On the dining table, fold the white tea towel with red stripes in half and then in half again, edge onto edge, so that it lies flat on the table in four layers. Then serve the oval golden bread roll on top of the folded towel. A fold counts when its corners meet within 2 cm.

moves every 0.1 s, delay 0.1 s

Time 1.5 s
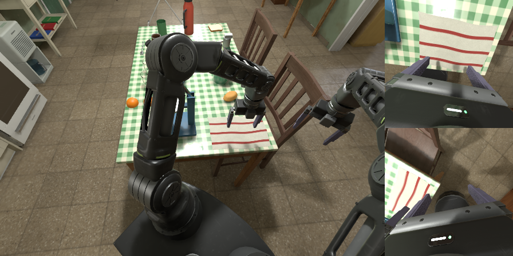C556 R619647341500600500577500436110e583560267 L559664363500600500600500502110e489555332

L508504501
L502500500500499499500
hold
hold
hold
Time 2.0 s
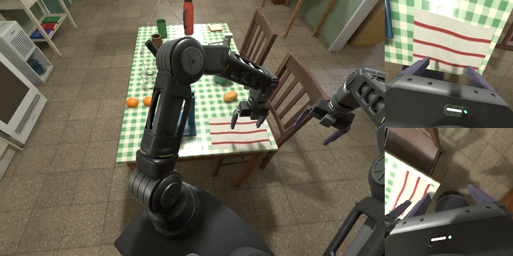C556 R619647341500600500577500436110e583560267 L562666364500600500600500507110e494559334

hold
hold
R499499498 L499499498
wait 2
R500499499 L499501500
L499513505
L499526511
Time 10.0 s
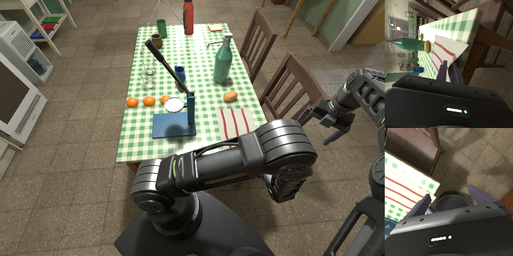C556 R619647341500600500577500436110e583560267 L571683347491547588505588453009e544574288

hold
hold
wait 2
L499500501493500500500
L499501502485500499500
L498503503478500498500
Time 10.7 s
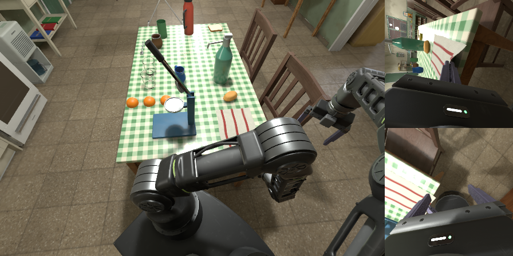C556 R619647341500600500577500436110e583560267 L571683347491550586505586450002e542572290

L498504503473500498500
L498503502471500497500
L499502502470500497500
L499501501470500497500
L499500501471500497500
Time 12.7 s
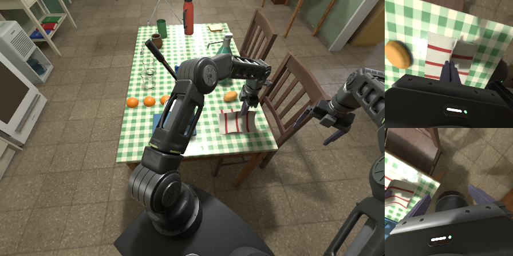C556 R619647341500600500577500436110e583560266 L567677394500600499509499400002e504579345

L498518520
L498515516
L498511515
L499506509
hold
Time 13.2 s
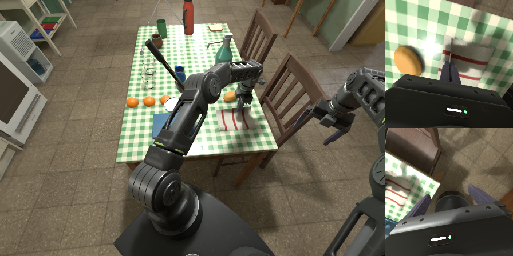C556 R619647341500600500577500436110e583560266 L565686406500600500509500400002e509593348

hold
hold
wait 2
L499499499500500500514
L499500500500500500528
L499499501
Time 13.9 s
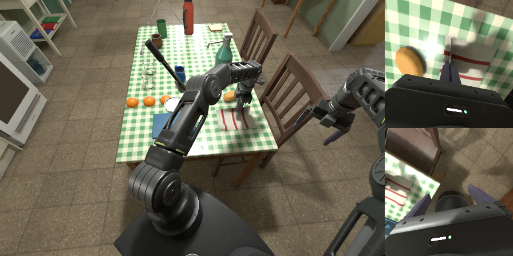C556 R619647341500600500577500436110e583560266 L565687407500600500509500400002e509594348

L500499502500500500538
L500498504
L499498505500500500534
L498498505
L498496505500500500522
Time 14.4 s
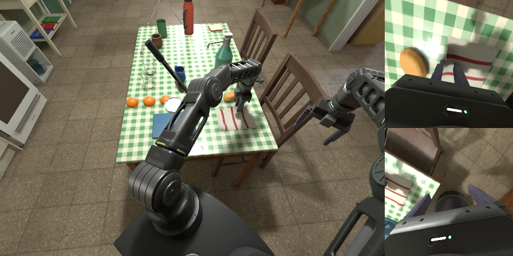C556 R619647341500600500577500436110e583560266 L565687410500600500509500400033e510596348

L499486500
L499477494500502500512
L497479491500512500500
L496488490500522500508
L496493490500526500500
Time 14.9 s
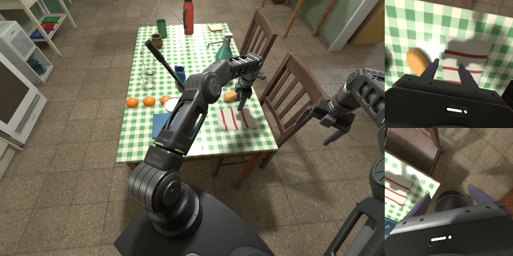C556 R619647341500600500577500436110e583560266 L564679409500600500497500400063e508592348

L496493490500527500508
L495494489500527500500
L496494488500527500508e488492502
L495494488500527500500
L495494488500526500508
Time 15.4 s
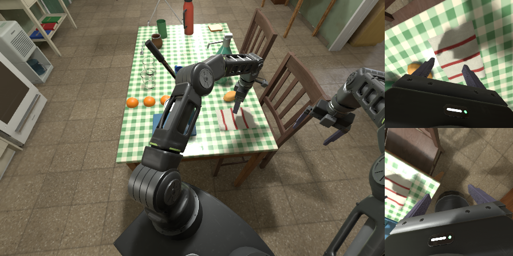C556 R619647341500600500577500436110e583560266 L562676403500600500447500415083e502585348

L495494488500526500500
L496494488500527500507
L495494488500527500500
L496494488500526500508
L496494488499526500500
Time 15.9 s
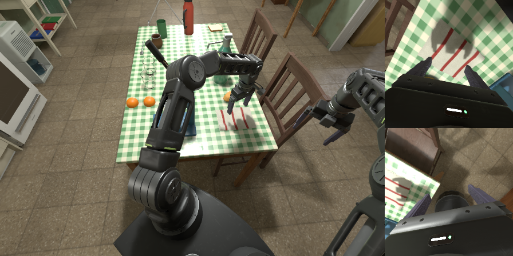C556 R619647341500600500577500436110e583560266 L559673397500600501412501453102e496579348

L495495489499525501504
L496496491500520501500
L498496493500515500500
L498497496500508500500
L499498498500503500500
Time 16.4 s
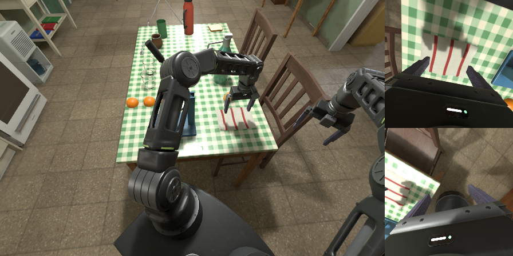C556 R619647341500600500577500436110e583560266 L558671393500600500401500489110e492576347

hold
hold
L500507488
L501515476
L502520469500501500500
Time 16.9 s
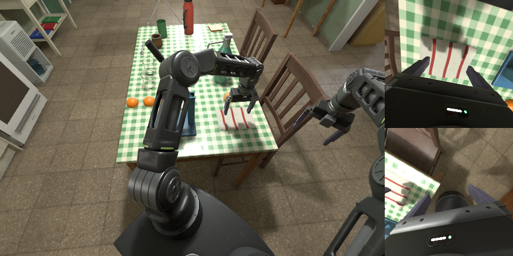C556 R619647341500600500577500436110e583560266 L558674389500600500400500491110e491575347

L503523467
L502522477
L500519491
L500516501
L499512506
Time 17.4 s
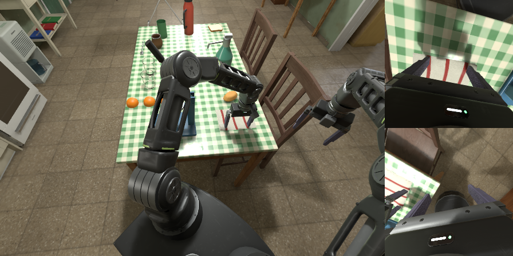C556 R619647341500600500577500436110e583560266 L559686378499600500400499491110e492575347

L499510506
L499509504
L500505502
hold
L501502498501497500500
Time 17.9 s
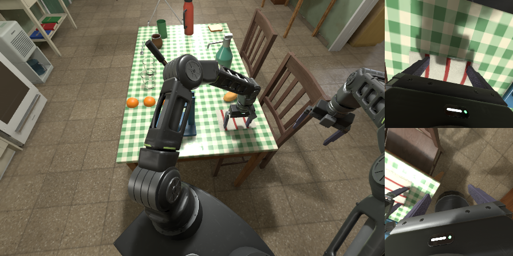C556 R619647341500600500577500436110e583560267 L559690381500600500400500491110e494579349

L503502496501491500500
L506502492500484500500
L509502488499478500500
L510502486500474500500e510500497
L511502486500473500500
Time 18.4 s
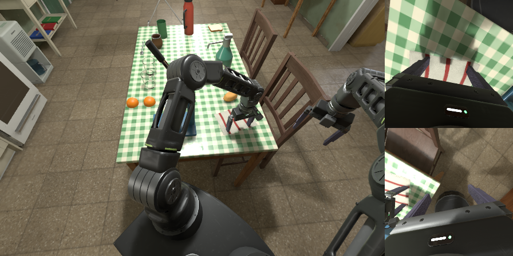C556 R619647341500600500577500436110e583560267 L562690378500600500406500465110e497578347

L511502486500473499500
L511502486500472499500
L511502485499472500500
L512502485500473499500
L511502486500473499500
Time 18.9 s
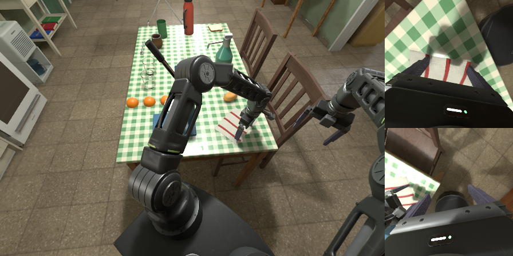C556 R619647341500600500577500436110e583560267 L568690371499600500436500423110e502576344

L511502486500473500500
L511502486500473500500
L511502486500473499500
L510502486500473499500
L509502487500475500500
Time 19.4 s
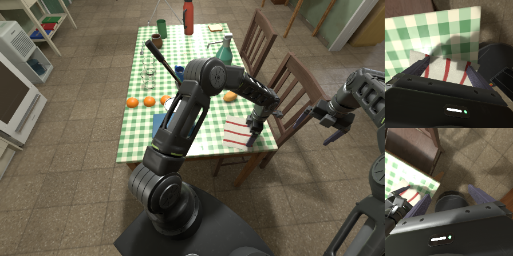C556 R619647341500600500577500436110e583560267 L574690365500600500481500402110e509574340

L507502490500481500500
L504502493501488500500
L502502495501493500500
hold
hold
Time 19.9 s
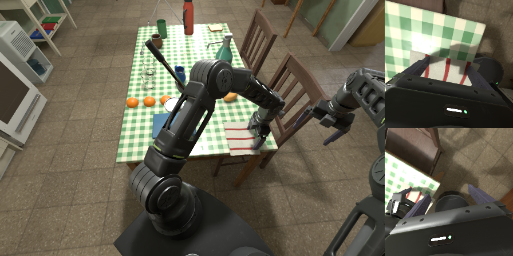C556 R619647341500600500577500436110e583560267 L577690362499600500507500400110e513573337

L499491495
L497480491502500500490
L494475487511500500487
L489478483520499502473e502464466
L487482478525499502500e509467458
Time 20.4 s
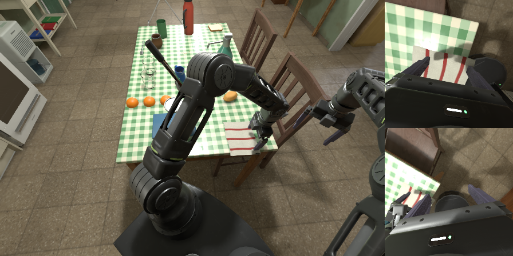C556 R619647341500600500577500436110e583560266 L575682357499599511507511401110e511565332

L486486476526499502466
L487490476525499502500
L488494476525499503461
L488499476526499503500
L489502475526499502471
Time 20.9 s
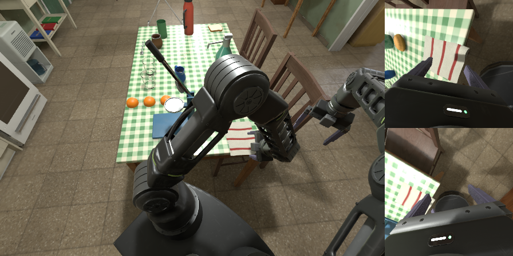C556 R619647341500600500577500436110e583560267 L568677344494583556507556417090e519553308

L491506478525499501500
L492510482524500502500
L494516489521500502500
L496519496516500501500
L497513500509500500500
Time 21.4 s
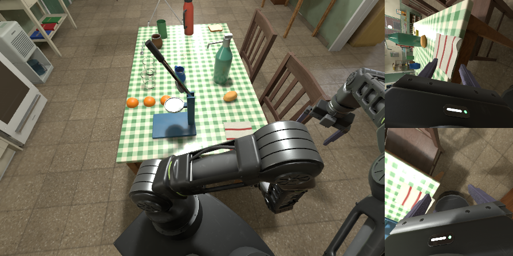C556 R619647341500600500577500436110e583560267 L564683336492551586504586449066e540567282

hold
L499500499
hold
L499501500
L499509505
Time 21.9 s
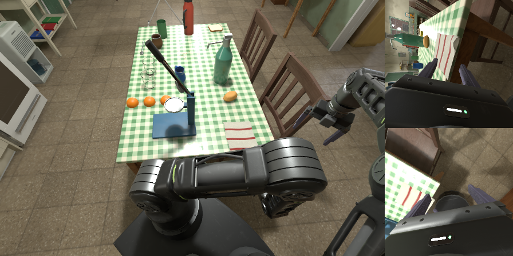C556 R619647341500600500577500436110e583560267 L564685336492546588504589454066e544573278

L499515511
L498513517
L497506520
L497496518
L498487513
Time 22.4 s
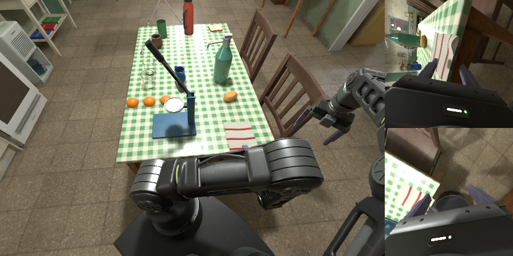C556 R619647341500600500577500436110e583560267 L563691343492546588504589454066e546578280

L498483507
L499482502
L499488500
hold
hold
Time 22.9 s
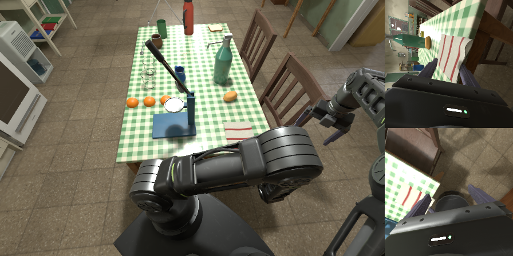C556 R619647341500600500577500436110e583560267 L563683346492547588504588453066e543571283

L499499500500500500460
L499499500500500500460
L499500500500500500460
L499500500500500500460
L500499500500500500460
L500499499500500500460
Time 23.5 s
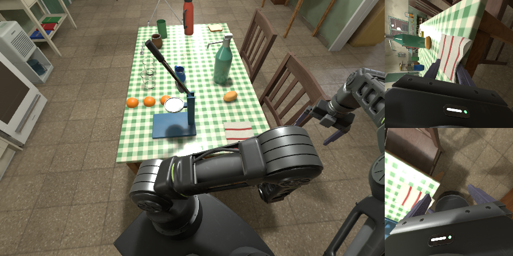C556 R619647341500600500577500436110e583560267 L563683346492547588504588453045e543571283

L499499499500500500464
hold
hold
hold
hold
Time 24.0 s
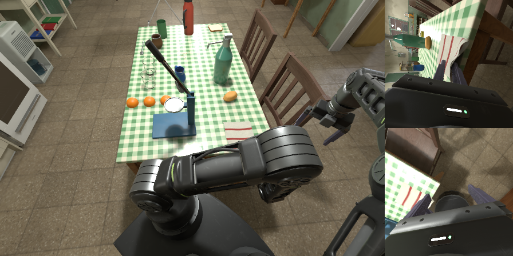C556 R619647341500600500577500436110e583560267 L563683346492547588504588453017e543571283

hold
hold
hold
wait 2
L499501501493500499500
L499502502486500498500
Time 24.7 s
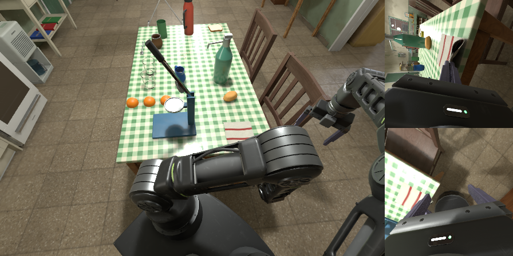C556 R619647341500600500577500436110e583560267 L563683346492547588504588453003e543571283

L499502503479499498500
L498502503474499498500
L498502503472500498500
L499502502473500498500
L499501501473500497500
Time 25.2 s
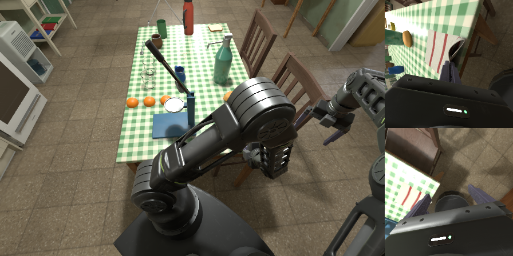C556 R619647341500600500577500436110e583560267 L563685348493578563507563423003e528557301

L499500501472500497500
L499499501472500497500
L500497501473500498500
L500492504477500498500
L499486509482500498500
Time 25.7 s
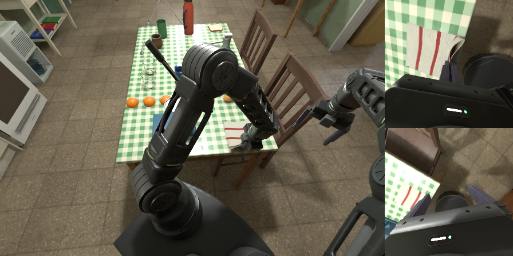C556 R619647341500600500577500436110e583560267 L563684349498599517509517402003e507556325

L498480518490501499500
L497478527497502500500
L497484534500502500500
L497494538500502500500
L497506538
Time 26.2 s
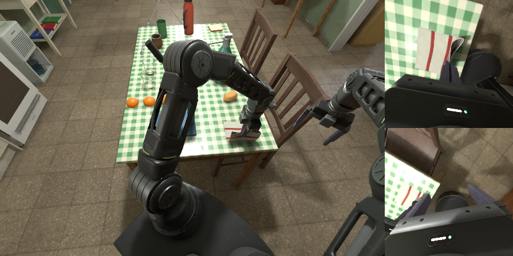C556 R619647341500600500577500436110e583560267 L562675362500600500507500400003e498559333

L497514535500501500500
L497516526501501500500
L498515518501501500500
L499515514
L499514511
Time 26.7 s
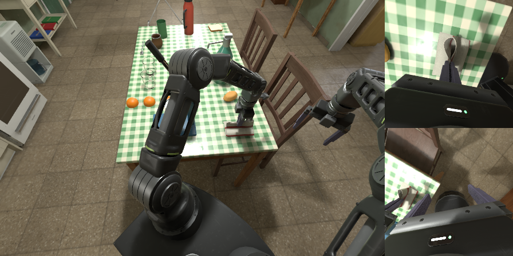C556 R619647341500600500577500436110e583560266 L561682378500600500505500400003e500568340

L499509505
hold
hold
hold
hold
L498501498500500501513
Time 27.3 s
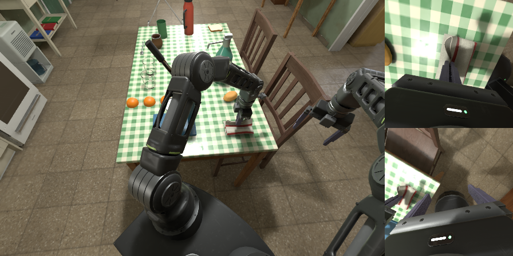C556 R619647341500600500577500436110e583560267 L561685382501600500505500400003e501571342

L498500498500500501527
L498501500
L498502502500500500537
L500501503
L500500504500500500522
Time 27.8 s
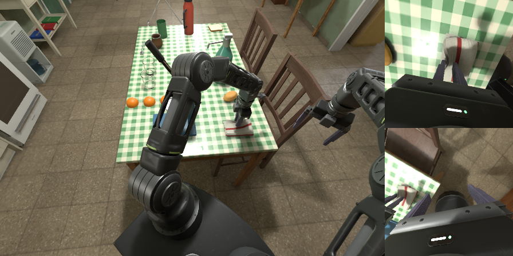C556 R619647341500600500577500436110e583560266 L560685383500600500505500400026e501572342

L499499506
L499496506500499500510
L500486502501492500500
L500478497501484500503
L501481494500477500500
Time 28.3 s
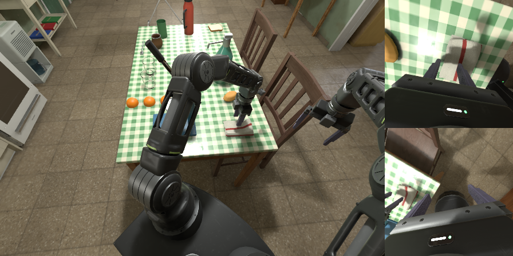C556 R619647341500600500577500436110e583560266 L560682385500600500514500401053e501572342

L501490493500473500503
L502495491500471500500
L502496490500471500503
L501496489500471500500
L501497488500471500504
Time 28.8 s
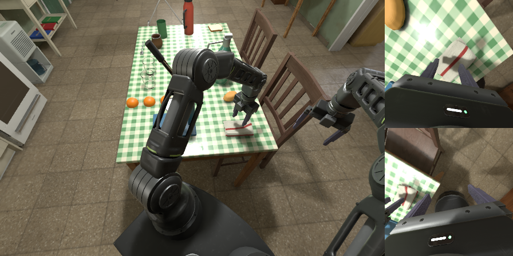C556 R619647341500600500577500436110e583560266 L561677381500600500562500421059e502566338

L502498488500472500500e503496495
L502498489500472500500
L502497488500471500500
L502497488500471500506
L502498488500471500500
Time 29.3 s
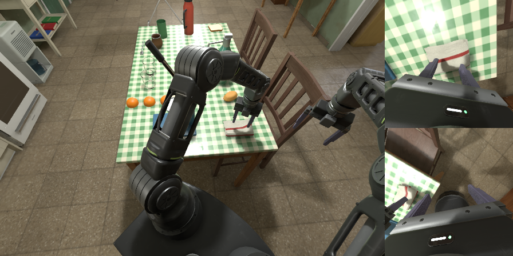C556 R619647341500600500577500436110e583560266 L562676375500600500594500466067e504562334

L502498489500472500500
L501498490500477500500
L500498493500484500500
L500498496500491500500
L500499498500496500500
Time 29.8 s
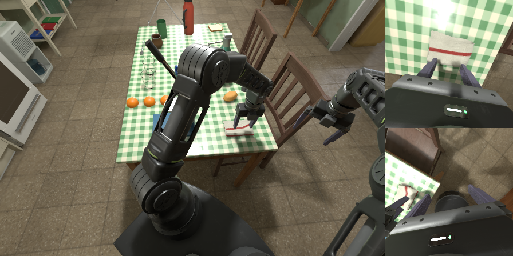C556 R619647341500600500577500436110e583560267 L563676370500600500600500508069e507559329

hold
hold
hold
L498505496500502500509
L496511493500503500500
L495514492
